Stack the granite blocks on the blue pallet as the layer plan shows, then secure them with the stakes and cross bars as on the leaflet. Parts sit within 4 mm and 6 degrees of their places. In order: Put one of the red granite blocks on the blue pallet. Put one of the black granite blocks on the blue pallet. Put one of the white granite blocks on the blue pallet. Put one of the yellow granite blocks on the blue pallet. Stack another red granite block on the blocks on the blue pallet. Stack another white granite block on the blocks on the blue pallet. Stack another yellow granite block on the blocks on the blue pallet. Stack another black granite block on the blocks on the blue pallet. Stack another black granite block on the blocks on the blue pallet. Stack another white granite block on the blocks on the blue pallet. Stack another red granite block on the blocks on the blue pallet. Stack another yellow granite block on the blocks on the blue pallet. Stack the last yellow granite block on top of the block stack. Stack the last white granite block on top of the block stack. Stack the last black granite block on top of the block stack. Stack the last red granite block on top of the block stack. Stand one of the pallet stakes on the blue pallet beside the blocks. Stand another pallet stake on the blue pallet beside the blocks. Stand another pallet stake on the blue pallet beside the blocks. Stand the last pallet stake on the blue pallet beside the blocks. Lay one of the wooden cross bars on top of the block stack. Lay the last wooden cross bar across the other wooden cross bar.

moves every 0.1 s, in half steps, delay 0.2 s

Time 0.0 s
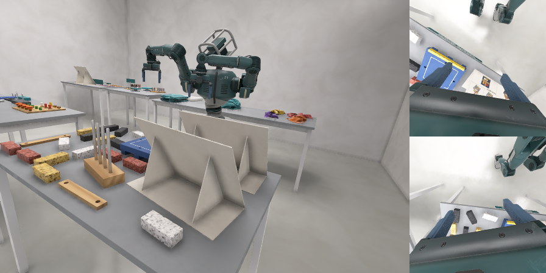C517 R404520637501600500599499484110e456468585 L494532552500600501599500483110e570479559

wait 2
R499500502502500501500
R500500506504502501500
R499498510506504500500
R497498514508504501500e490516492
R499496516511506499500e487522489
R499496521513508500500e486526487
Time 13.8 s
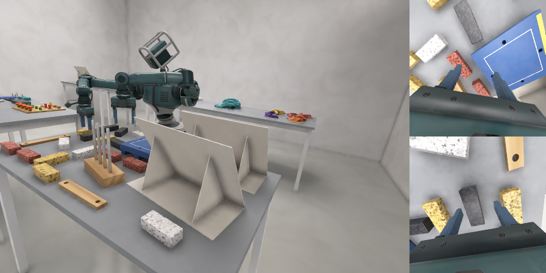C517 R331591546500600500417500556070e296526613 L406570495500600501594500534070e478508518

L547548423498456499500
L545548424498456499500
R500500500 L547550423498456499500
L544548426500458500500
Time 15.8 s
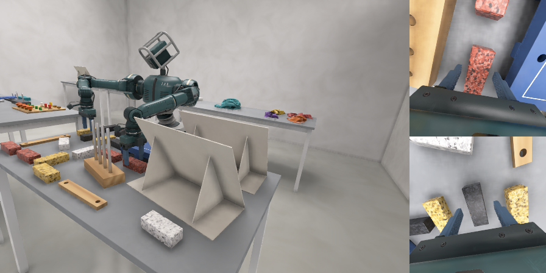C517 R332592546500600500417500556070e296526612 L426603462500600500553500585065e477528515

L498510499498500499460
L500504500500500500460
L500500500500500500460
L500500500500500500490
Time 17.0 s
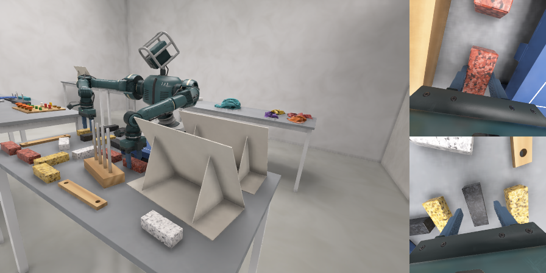C517 R332592546500600500417500556070e296526612 L426603462500600500553500585045e477529515

L506412519
L513426536e543442504
L522448558
L530470580500498500500
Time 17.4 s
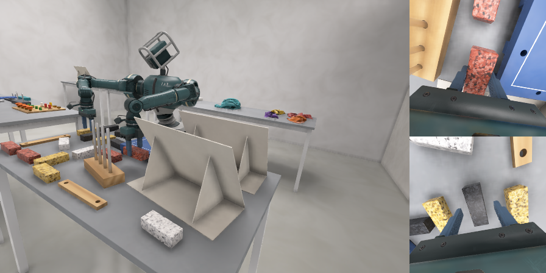C517 R332592546500600500417500556070e296526612 L428586467500600500553500585045e483519515

L536486599
L540494611
L543498616500498500500e579472527
L543500616
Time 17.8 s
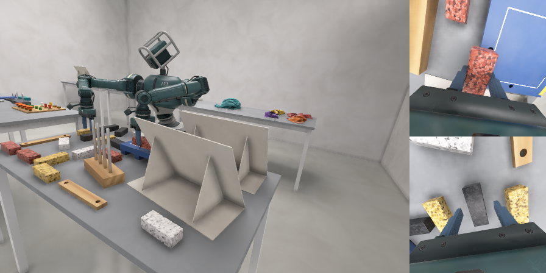C517 R332592546500600500417500556070e296526612 L434584484500600500553500585045e500511518

L540502611
L540506611
L535508595500498500500
L528510577e532496517
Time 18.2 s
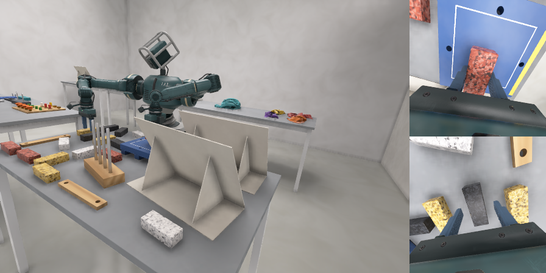C517 R332592546500600500417500556070e296526612 L444585511500600499552501586045e514508524

L518508553e520496511
L510504531e511500506
L506500515e505500504
Le499496502
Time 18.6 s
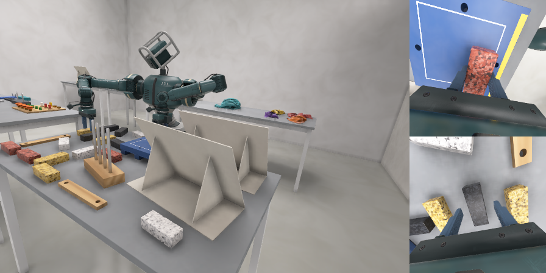C517 R332592546500600500417500556070e296526612 L447586520500600499551501586045e519508527

hold
hold
R506504502 L502502501502500501500
R509506503 L504508501503498499500
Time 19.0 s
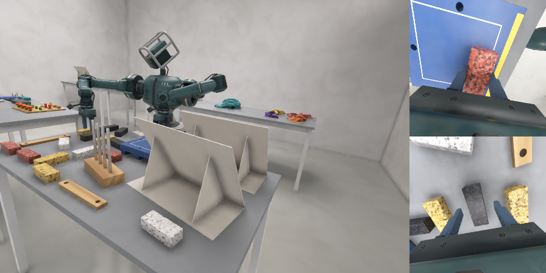C517 R332592546500600500417500556070e296526612 L448586521500600500551500586045e519508527

R511512504 L504512501
R509518503 L502514501
R505530504 L499514502
R504538501499498502500 L499514502500500500518
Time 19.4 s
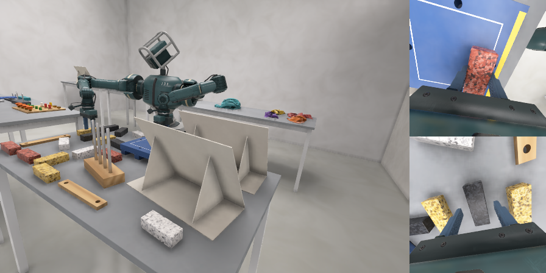C517 R334595547500600500417500556070e296527611 L448590521500600501550499586045e519509527

R500542500 L500510500
R500538500500500500460
R499530502500502500460 L502504501
R500520500500500500460e499500496
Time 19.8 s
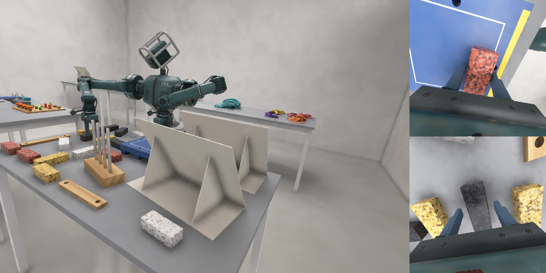C517 R334602547500600500417500556065e296529609 L448591521500600501550499586063e519510526

R500510500500500500460e499498497
R500502500500500500460e498498499
R500502500500500500490
R500502500500500500490
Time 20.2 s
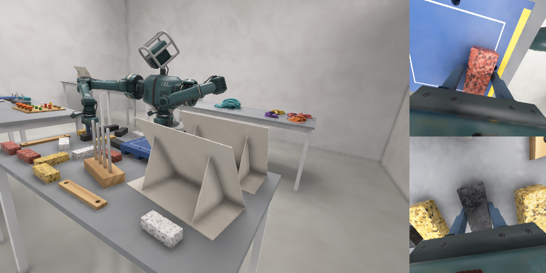C517 R334605547500600500417500556045e296529609 L448592521500600501550499586063e519510526

R500502500500500500490
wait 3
R500488500 L500494500
R499470502 L500486500
R503440499 L499470502
R507420498 L501458503500500500507
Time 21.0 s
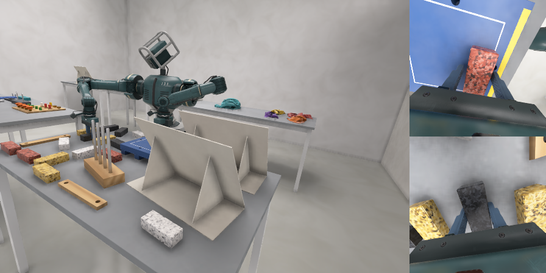C517 R334603547500600500417500556045e296529609 L448590521500600501550499586063e519510526

R522426493 L504452501
R542448489 L510454501500502500500
R572470480500498500500e516476440 L518462504500504500500
R597478470 L529472508500508500500
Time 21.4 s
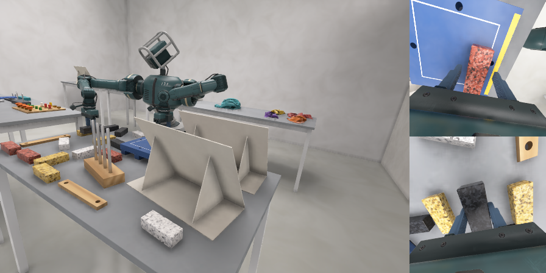C517 R339590546500600500417499556045e297525608 L449581521500600501551499586070e522507529

R613482467500498500500 L545484511500510500500e544500532
R618482464501498498500 L557490513500512500500
R620482465501496498500 L568494519500516500500
R620482463 L571494520498516499500
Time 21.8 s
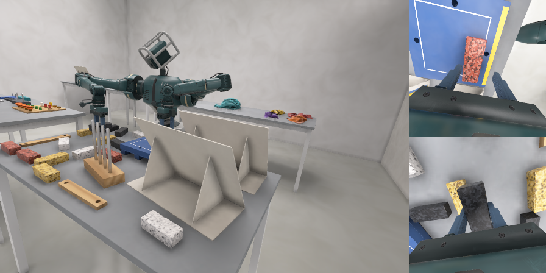C517 R357586540499600500416499555045e304521588 L456577523500600501555500583070e531507535

R622482466 L568494517498514499500
R622484466498498499500 L560496516501514498500
R620484465498496499500e591484419 L549496512501512498500
R620484463e599486426 L537498510501508498500
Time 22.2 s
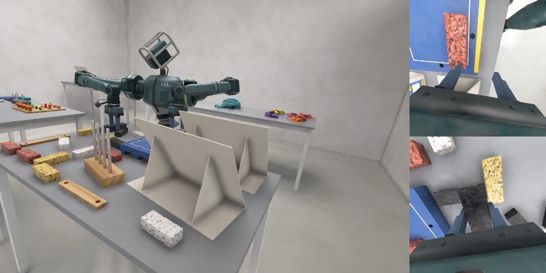C517 R383583533499600501415499553045e320519567 L470576526499600500564501577070e544514547

R619482462e602490436 L525498507500504500500
R615482466498498499500e601496446 L516498503500504500500
R601486469e592496460 L508498503
R582490475499498497500e577498472
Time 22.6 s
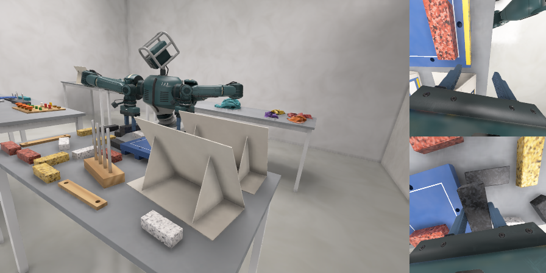C517 R408581526499600500415499552045e341517554 L477575528499600500568500573070e549518553

R555494483501498498500e552498484
R534494488
R515496494
hold
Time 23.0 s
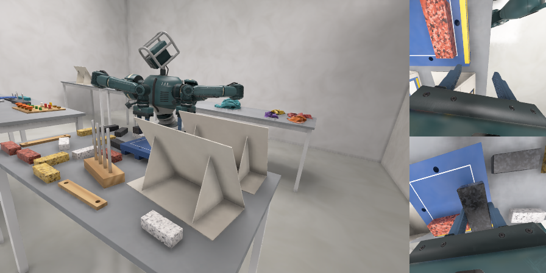C517 R423579522500600501414500551045e354516549 L478575529500600500569500572070e549518553

hold
hold
R503498503
R508500507500498500500
R509504510
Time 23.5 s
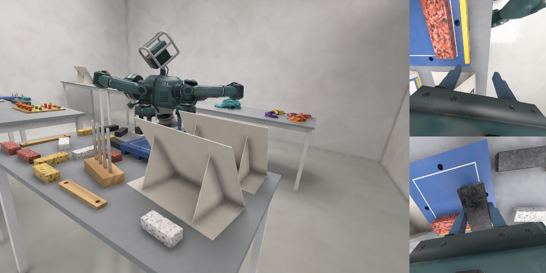C517 R425579521500600500414500551045e354516549 L477575529500600500569500572070e549518553

R508510507
R505520504 L500500500
R502530501
R501534498
